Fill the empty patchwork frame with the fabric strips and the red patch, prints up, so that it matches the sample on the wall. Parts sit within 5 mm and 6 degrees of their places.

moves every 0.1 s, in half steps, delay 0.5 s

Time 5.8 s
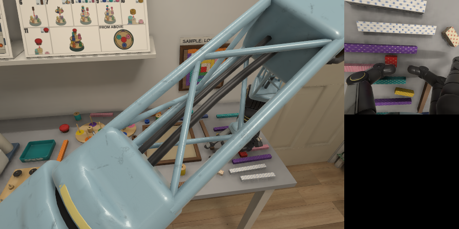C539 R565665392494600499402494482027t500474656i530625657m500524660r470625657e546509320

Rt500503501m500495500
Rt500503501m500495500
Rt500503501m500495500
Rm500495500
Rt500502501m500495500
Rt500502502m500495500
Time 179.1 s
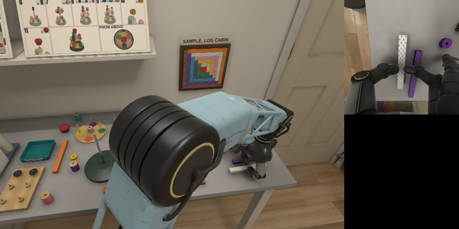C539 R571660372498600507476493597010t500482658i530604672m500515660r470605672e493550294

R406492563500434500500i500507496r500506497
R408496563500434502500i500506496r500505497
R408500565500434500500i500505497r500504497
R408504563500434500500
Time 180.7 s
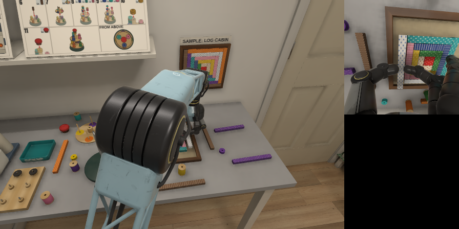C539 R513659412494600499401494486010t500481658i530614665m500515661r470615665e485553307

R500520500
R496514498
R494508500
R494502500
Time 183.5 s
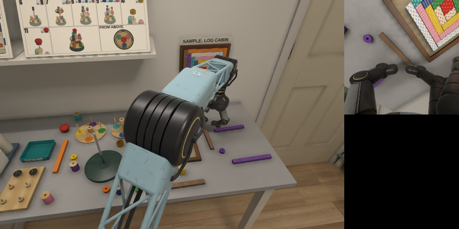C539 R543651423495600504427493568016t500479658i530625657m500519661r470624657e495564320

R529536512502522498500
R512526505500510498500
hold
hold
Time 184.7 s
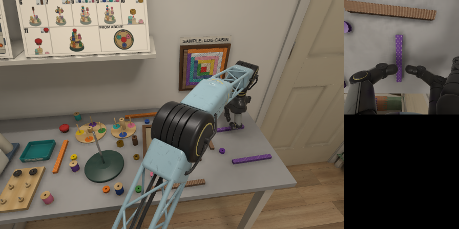C539 R567661431498600507480493598017t500479658i530625657m500519661r470624657e503578331

hold
hold
Rt500502500m500498500
Rt500505500m500494500
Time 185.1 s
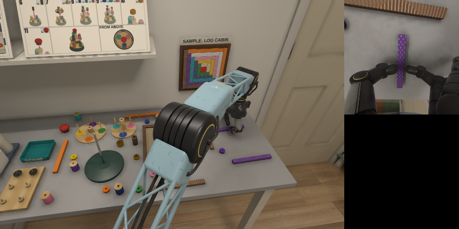C539 R567666430498600506478493597017t500479658i530625657m500519661r470624657e504578332

hold
Rt500504500m500494500
Rt500501499i500499501m500497498r500499500
Rt500502497i500495504m500495496r500497503
Ri500493506r500493506
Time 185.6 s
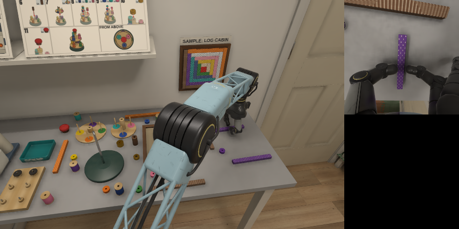C539 R567666431498600507478493597013t500481658i530625657m500517661r470624657e504578332

Rt500504498i500492506m500493497r500492506
Rt500505498i500492506r500494505
Ri500492506m500492497r500498501
Rt500506497i500492505m500491496r500500499
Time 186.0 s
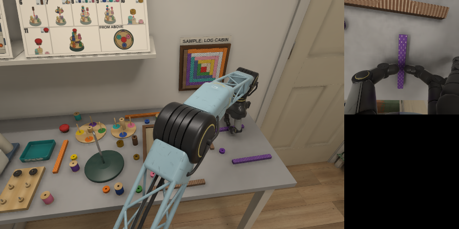C539 R567666431498600507478493597010t500482658i530623658m500515661r470623658e504578332

R500498498i500492505m500490495r500499501
R496480496t500505497i500492505m500492496r500499500
R486458491500502498500t500504498i500492505m500493497
R461442476i500493504m500494497r500502499e459454472
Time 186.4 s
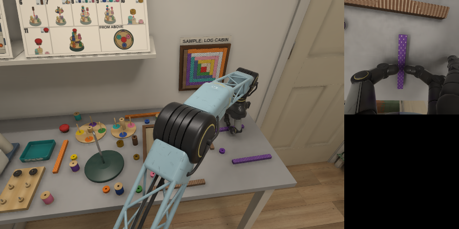C539 R567666431498600507478493597010t500482658i530614665m500515660r470613667e504578332

R434440458500502500500t500503499i500498501m500495498r500506496
R411452443500502500500i500503498m500496498r500508494
R399468434498504500500i500506497r500507495
R393482434498504502500i500507496r500507495
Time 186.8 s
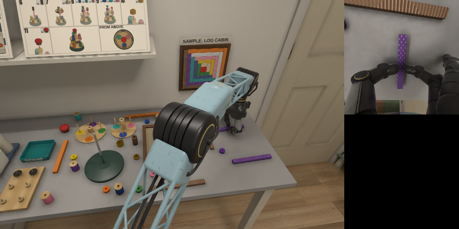C539 R566664430498600506478493597010t500482658i530605671m500515660r470607671e502576330

R393488432498504502500t500502499i500507496r500508494
R394494430498504502500i500506496
R389498432m500497499r500505496
R391504432498504502500i500503498
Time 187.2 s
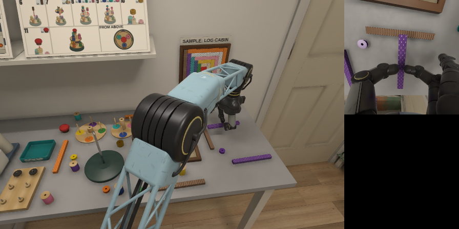C539 R551653420499600507480493598010t500482658i530602672m500515661r470609670e489560317

R393508432i500503498
R399516434498504502500r500504497
R409524443
R436532461i500501499
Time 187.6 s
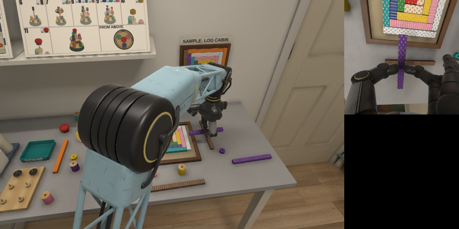C539 R528651406499600507483493598010t500482658i530610668m500515661r470614666e475548300

R463534476i500501499
R486524491i500501499r500501499
hold
R500500500
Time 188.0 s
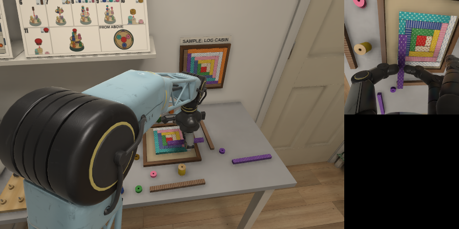C539 R505654391499600507486493599010t500482658i530613666m500515661r470617664e465541285

hold
R500500500
R500506500502502502500
R500510500
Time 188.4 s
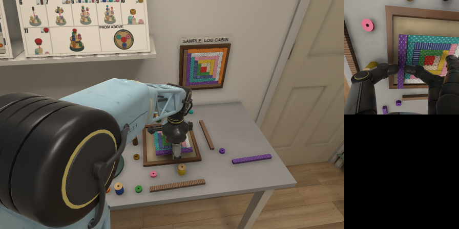C539 R498659387498600506486494599010t500482658i530614665m500515661r470617663e464541284

R500514500
R500518502
R500514504
R500508506
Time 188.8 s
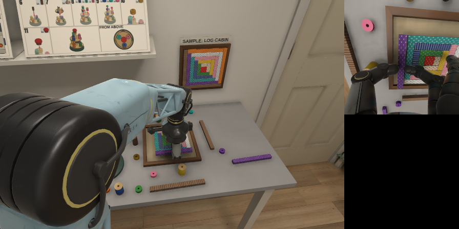C539 R498660387497600507487493599010t500482658i530615665m500515661r470616664e464541284

R500504506
hold
hold
hold
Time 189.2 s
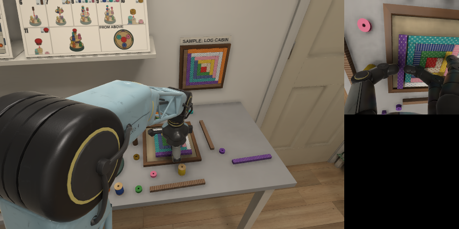C539 R498663387497600507487493599010t500482658i530615665m500515661r470616664e465541285

Rt500501499m500498499r500502499
R500502500t500499500m500499500r500501500
R500500500m500501500
R500496500t500499500
R506478500500498500500t500498500m500503500
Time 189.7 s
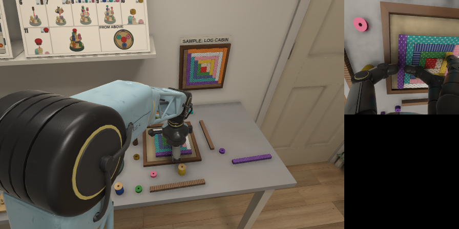C539 R498663388497600507487493599010t500482658i530615665m500515661r470616664e465541286

R518460499500498498500t500497500i500505496m500504500r500505496
R550450495500498494500t500498499i500507494m500503499r500506495
R584452495500498492500i500508494r500506495
R610464494501500490500r500505495
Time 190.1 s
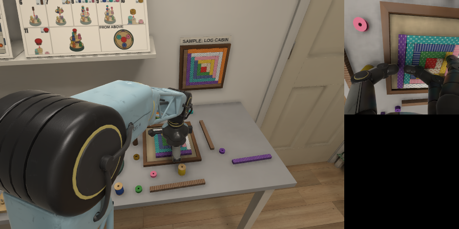C539 R498663388497600507487493599011t500481658i530615665m500515661r470616665e465541286

R620478494501500488500i500503498r500504496
R625490493501498486500i500501499r500504496
R627496493503498486500r500503497
R624498495503498486500
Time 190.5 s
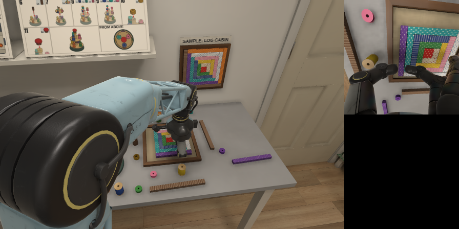C539 R508654387501600507485493599016t500479658i530621659m500519660r470620661e466541284

R627502493503498486500
R625506493503498486500r500503497
R625510493503498486500r500503497
R618518494503498486500r500506494
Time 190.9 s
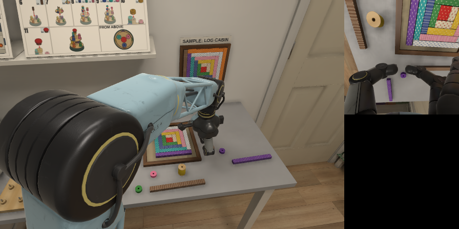C539 R535651386509599508483493598017t500479657i530624657m500519660r470620661e472542287

R606526496503498486500r500507494
R574534496
R542536498502500494500r500505496
R516524501r500502498
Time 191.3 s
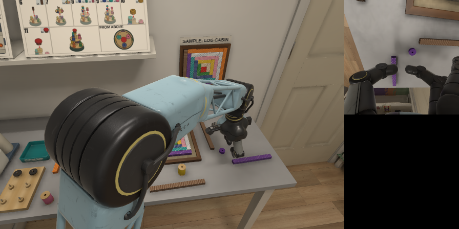C539 R566652384519598510481494598017t500479657i530624657m500519660r470618663e480546293

R504508500r500501499
R500500500500500498500
R500500500
R500502500
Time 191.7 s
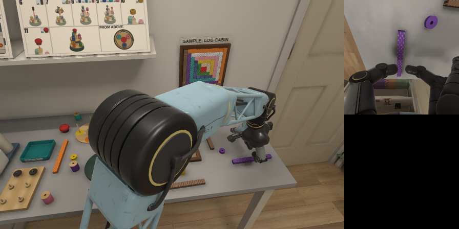C539 R580659383523597511480493598017t500479657i530624657m500519660r470624658e487550299

R500512500
R500524500500500498500
R500528500
R500526500
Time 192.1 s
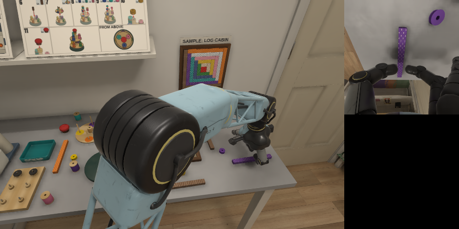C539 R580659384524596511480494598017t500479657i530624657m500519660r470624657e487550299

R498518500
R498510500
R500504500
hold
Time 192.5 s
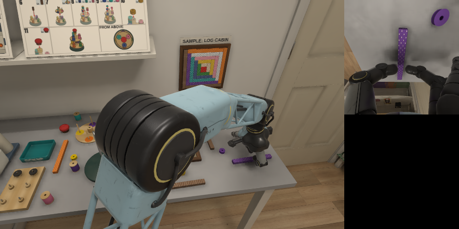C539 R580663384525596511480494598017t500479657i530624657m500519660r470624657e488551300

hold
hold
Rt500503500m500497500
Rt500505500m500495500
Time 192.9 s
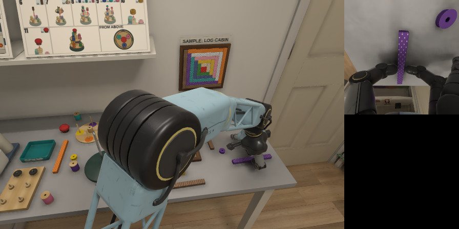C539 R580666383525596511480494598017t500479657i530624657m500519660r470624657e488551301

Rm500495500
Rt500504500m500495500
Rt500500499i500499501m500497498r500499501
R500500500t500501499i500494505m500495497r500496503
Rt500501498i500493506r500495505
Rt500504498i500492506m500494497r500494505
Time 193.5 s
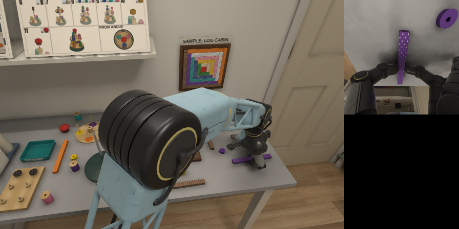C539 R580666383525596511480494598011t500482658i530624657m500516661r470624657e488551301

Ri500492506r500492506
Rt500505498i500492506m500493497r500492506
Ri500492505r500492506
R496490500t500502499i500492505m500497499r500492505
R492470502500498500500i500495503r500496502
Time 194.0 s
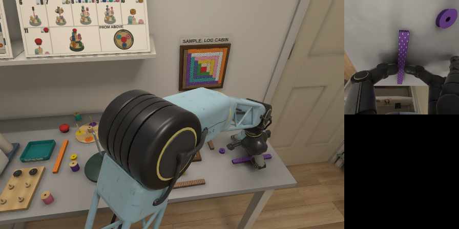C539 R580666383525596511480494598010t500481658i530619662m500515660r470620661e488551301

R470452506500488500500i500500501r500499500
R433446512500474500500i500503498
R403452517500462500500r500502499
R387462520500454500500
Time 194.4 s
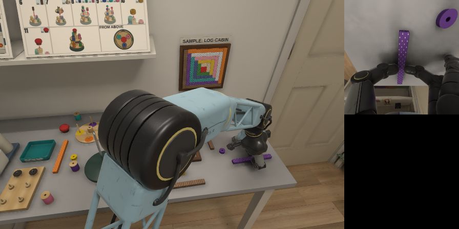C539 R580666383525596511480494598010t500482658i530608669m500515660r470609669e488551301

R381478520500450502500
R377486521498450502500i500502499r500502499
R377490521498450502500i500503498
R375494523500450502500i500503498m500498499r500502498
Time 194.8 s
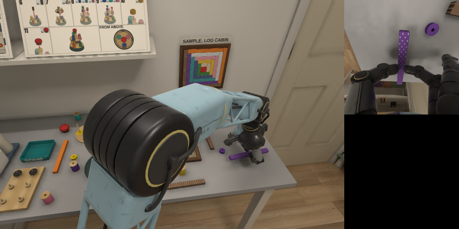C539 R570656385524596515467494594010t500482658i530608670m500515660r470608669e481546293

R377496523500450502500i500503498r500502498
R377498523500448502500
R377502521500448502500i500502499r500502499
R377504521500450502500r500502499
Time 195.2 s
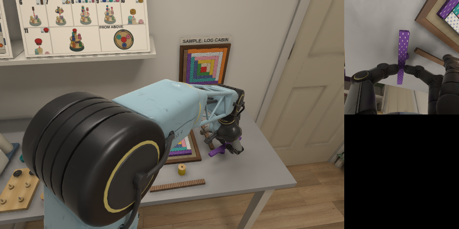C539 R544651390517596522435494576010t500482658i530610668m500515660r470611668e473542283

R374506525500450502500i500501499
R376508525500450502500
R381516522500450502500
R387522522500452502500
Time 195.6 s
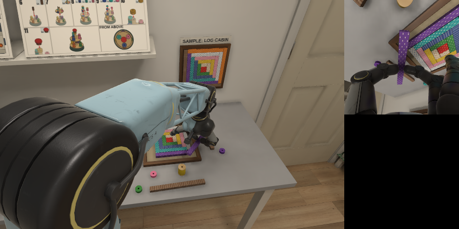C539 R517650395508596527411495546010t500482658i530613666m500515660r470613666e468540278

R407528519500462502500
R439534513500476502500
R470528506500488502500
hold
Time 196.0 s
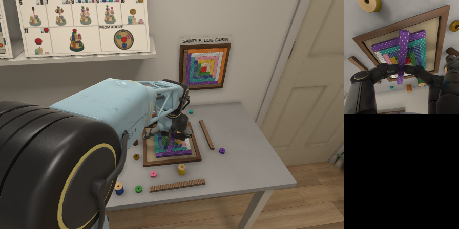C539 R490652400498596528401495510010t500482658i530614665m500515660r470615665e465539279

R498502500502498500500
hold
hold
R504504498500500502500
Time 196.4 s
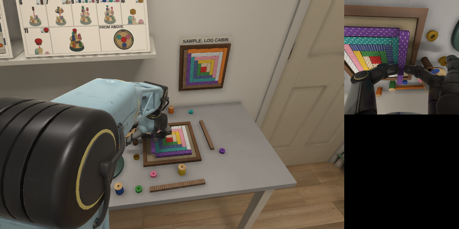C539 R473658404491596526401494486010t500482658i530614665m500515660r470615665e465540283

R504508498498500502500
R504512498
R502514500
R504512500
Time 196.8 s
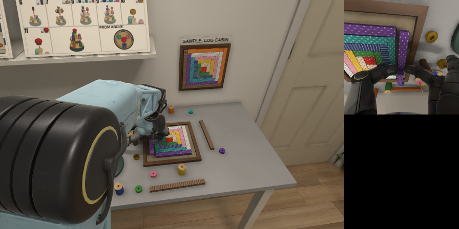C539 R472659404491596526401495484010t500482658i530614665m500515660r470615665e465540283

R504510500
R504504500
hold
hold
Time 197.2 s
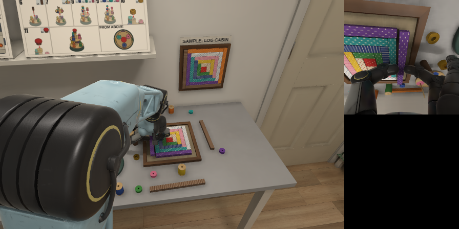C539 R473661404490596525401494484010t500482658i530614665m500515660r470615665e466541284

hold
R500502500t500501500m500499500
Rt500500501m500499500
Rt500499500m500501500
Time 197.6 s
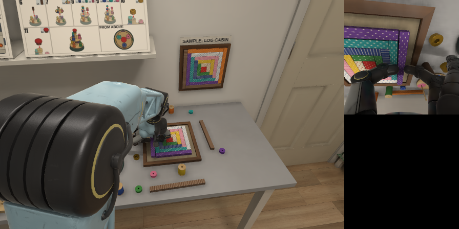C539 R474663404490596525401494484010t500482658i530614665m500515660r470615665e467541285

R500496500
R498480500t500498500m500502500
R494458498t500497500i500504497m500503500r500504497
R482432495498500500500t500498500i500507495r500507495
R466414494496500498500i500508494r500507494
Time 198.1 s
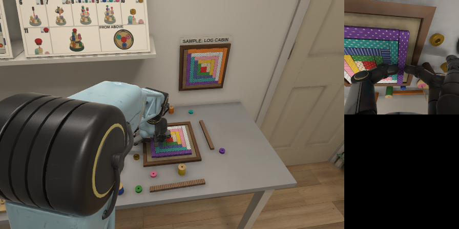C539 R474663404490596525401494484010t500482658i530614665m500515661r470615665e467541285

R439416489492502496500r500505495
R415432483490502493500i500503497r500504497
R397454480488500491500i500502498
R387470478488500491500
